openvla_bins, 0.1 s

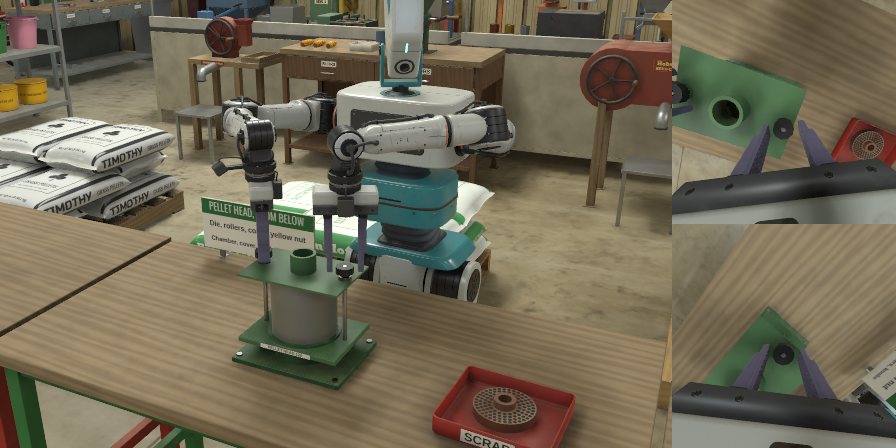R -157 58 1617, 1 93 37, -12 -37 92, 52. L 19 84 1531, 0 93 37, 100 -1 2, 52. Base. Camera 879, -1 -93 -37

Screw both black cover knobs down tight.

128 128 128 128 107 120 25 128 128 128 128 107 120 24 128 128 128
